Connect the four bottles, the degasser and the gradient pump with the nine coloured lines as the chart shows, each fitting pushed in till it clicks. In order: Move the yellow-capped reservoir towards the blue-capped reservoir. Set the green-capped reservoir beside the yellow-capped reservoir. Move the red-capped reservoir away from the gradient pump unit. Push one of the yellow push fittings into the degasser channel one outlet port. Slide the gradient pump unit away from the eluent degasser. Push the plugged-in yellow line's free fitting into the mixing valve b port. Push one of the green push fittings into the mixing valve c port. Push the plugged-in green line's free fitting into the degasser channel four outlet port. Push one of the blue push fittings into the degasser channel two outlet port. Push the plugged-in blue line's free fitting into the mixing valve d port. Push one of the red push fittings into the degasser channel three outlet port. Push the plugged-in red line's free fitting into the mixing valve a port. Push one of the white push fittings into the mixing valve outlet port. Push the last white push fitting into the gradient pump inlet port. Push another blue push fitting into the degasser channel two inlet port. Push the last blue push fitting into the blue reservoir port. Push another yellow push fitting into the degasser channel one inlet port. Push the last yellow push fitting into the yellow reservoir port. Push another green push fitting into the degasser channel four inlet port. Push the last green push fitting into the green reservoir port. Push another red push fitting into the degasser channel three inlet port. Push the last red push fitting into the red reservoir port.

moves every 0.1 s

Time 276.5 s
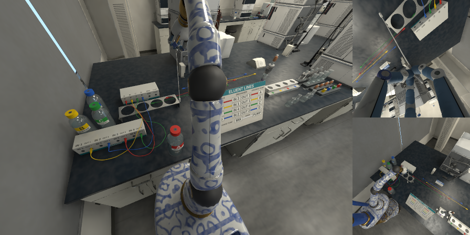C549 R497555422478580556442443558000t500498639i510503644m490503643e516542314

hold
hold
hold
hold
hold
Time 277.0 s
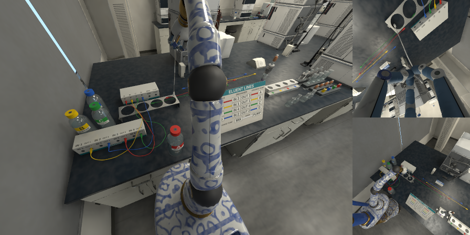C549 R497555422478580556442443558000t500498639i510503644m490503643e516542314

hold
hold
hold
hold
R501500499501497497500
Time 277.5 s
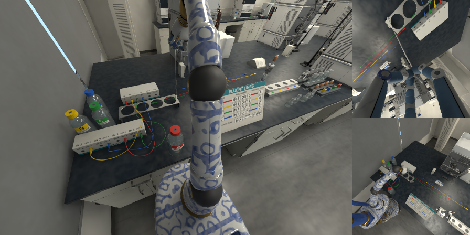C549 R497555422479580556441443558000t500498639i510503644m490503643e516542314

R502500497502493495500
R502500497503489492500
R502499497504485489500
R501500498505482487500
R501500498505480486500
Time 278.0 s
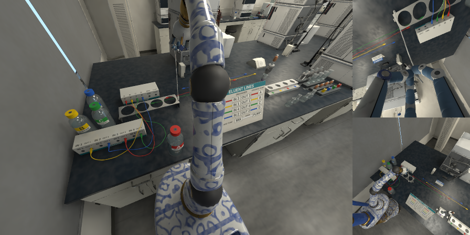C549 R498555420479580557419453536000t500498639i510503644m490503643e517541312

R502500498505480485500
R501500498506480485500
R501500497506479485500
R501500497505479485500
R502500498505480485500
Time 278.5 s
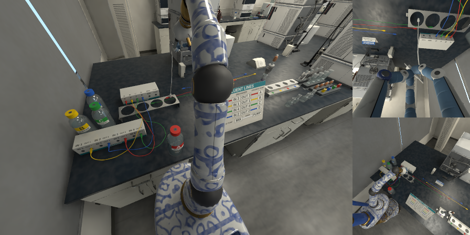C549 R499555419479580557403477497000t500498638i510503644m490503643e518540310

R501501498505480486500
R501500498505479486500
R501501498506479485500
R501501498506480485500
R501500497506480485500
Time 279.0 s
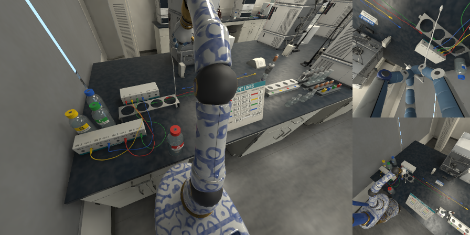C549 R500555418479579557409505460000t500498638i510503644m490503643e519539308

R501500498505480485500
R501501498505480485500
R501501498505479485500
R502501497505479485500
R502501498505479485500
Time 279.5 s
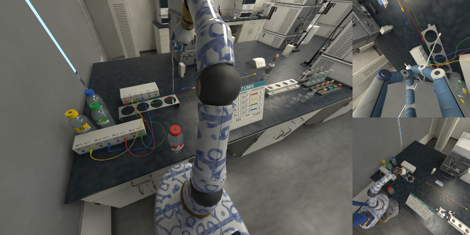C549 R500556417479580557435532431000t500498638i510503644m490503643e521538307

R501501498506480486500
R501501498506480486500
R501501497505479485500
R501501497505479485500
R501501498505480486500
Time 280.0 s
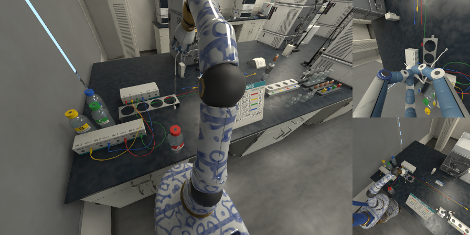C549 R501557416479580557476552418000t500498638i510503644m490503643e522537305

R501501498505484488500
R501502499503488491500
R500502499502489492500
R501501499503489492500
R502500498504488491500
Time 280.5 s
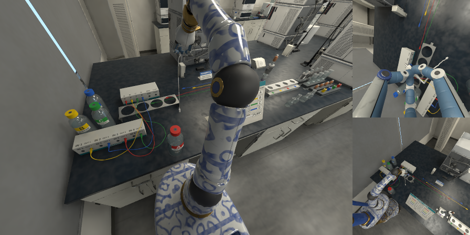C549 R501558415480580557505559419000t500498638i510503644m490503643e529537305

R501499497504486491500
R501499497503488492500
R501499498503490494500
R498500497502493496500
R500501497501496498500
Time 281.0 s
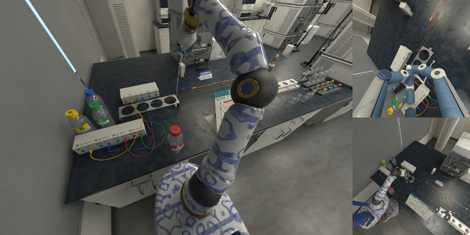C549 R502558414479579557526561425000t500498638i510503644m490503643e543542309

R500501498500498499500
hold
R499500500
hold
hold
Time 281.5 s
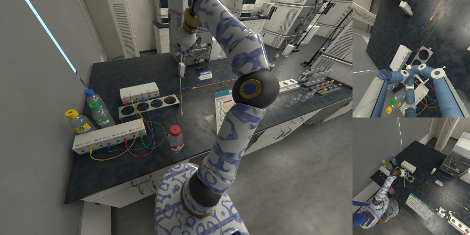C549 R502559413479579557527561425000t500498638i510503644m490503643e545543310

hold
hold
hold
hold
hold
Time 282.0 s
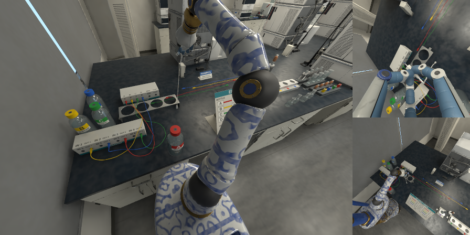C549 R502559413479579557527561425000t500498638i510503644m490503643e545543310

hold
hold
hold
hold
hold
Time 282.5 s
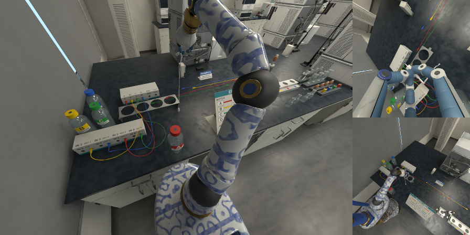C549 R502559413479579557527561425000t500498638i510503644m490503643e545543310

hold
hold
hold
hold
hold
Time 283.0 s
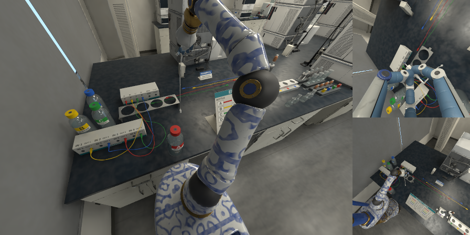C549 R502559413479579557527561425000t500498638i510503644m490503643e545543310

hold
hold
hold
hold
hold
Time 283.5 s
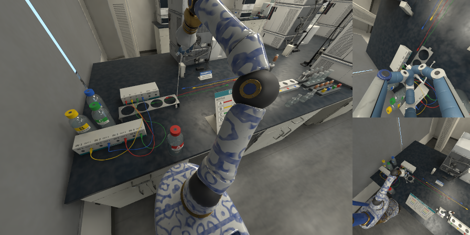C549 R502559413479579557527561425000t500498638i510503644m490503643e545543310

hold
hold
hold
hold
hold
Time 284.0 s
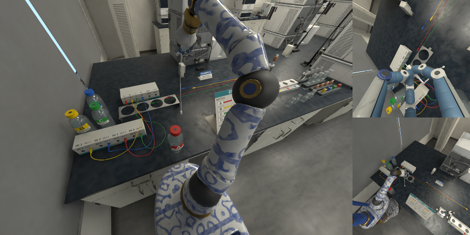C549 R502559413479579557527561425000t500498638i510503644m490503643e545543310

hold
hold
hold
hold
hold
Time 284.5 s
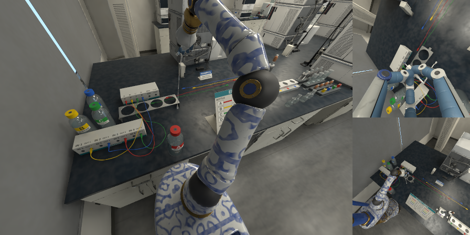C549 R502559413479579557527561425000t500498638i510503644m490503643e545543310

hold
hold
hold
hold
hold
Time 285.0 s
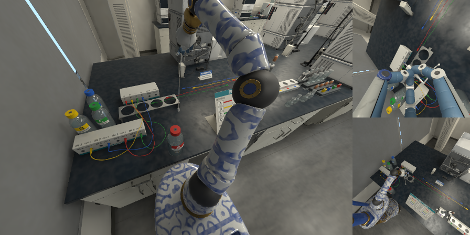C549 R502559413479579557527561425000t500498638i510503644m490503643e545543310

hold
hold
hold
hold
hold
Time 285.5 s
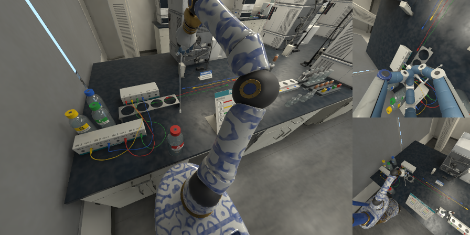C549 R502559413479579557527561425000t500498638i510503644m490503643e545543310

hold
hold
hold
hold
hold
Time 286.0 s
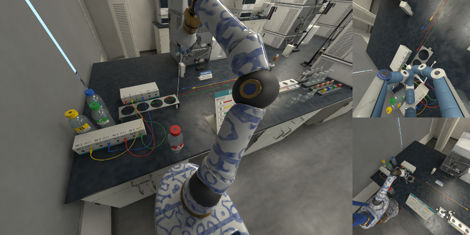C549 R502559413479579557527561425000t500498638i510503644m490503643e545543310

hold
hold
hold
hold
hold
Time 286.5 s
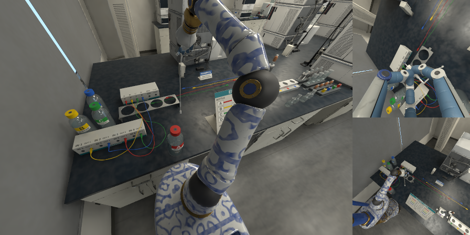C549 R502559413479579557527561425000t500498638i510503644m490503643e545543310

hold
hold
hold
hold
hold
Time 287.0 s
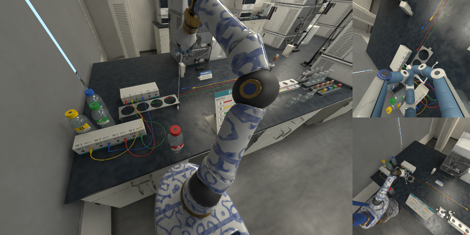C549 R502559413479579557527561425000t500498638i510503644m490503643e545543310

hold
hold
hold
hold
hold
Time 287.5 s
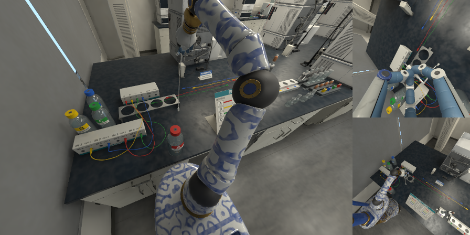C549 R502559413479579557527561425000t500498638i510503644m490503643e545543310

hold
hold
hold
hold
hold
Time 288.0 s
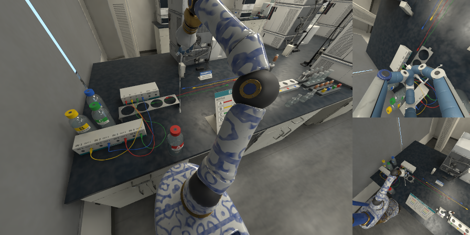C549 R502559413479579557527561425000t500498638i510503644m490503643e545543310

hold
hold
hold
hold
hold
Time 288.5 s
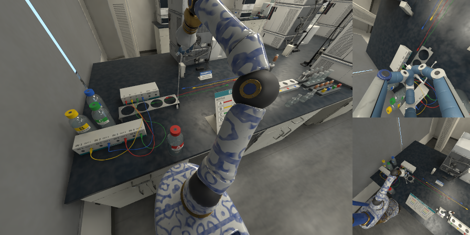C549 R502559413479579557527561425000t500498638i510503644m490503643e545543310

hold
hold
hold
hold
hold
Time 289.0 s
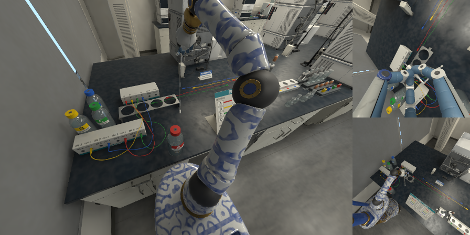C549 R502559413479579557527561425000t500498638i510503644m490503643e545543310

hold
hold
hold
hold
hold
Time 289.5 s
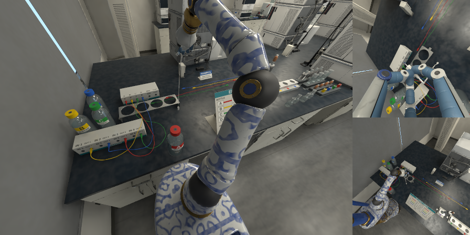C549 R502559413479579557527561425000t500498638i510503644m490503643e545543310

hold
hold
hold
hold
hold
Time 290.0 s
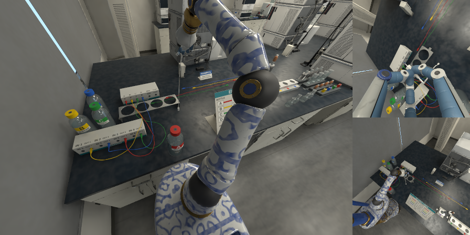C549 R502559413479579557527561425000t500498638i510503644m490503643e545543310

hold
hold
hold
hold
hold
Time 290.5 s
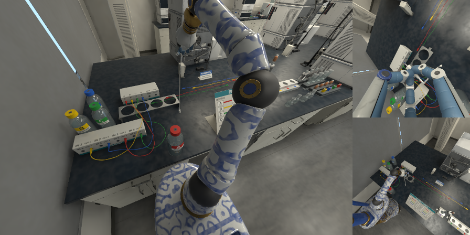C549 R502559413479579557527561425000t500498638i510503644m490503643e545543310

hold
hold
hold
hold
hold
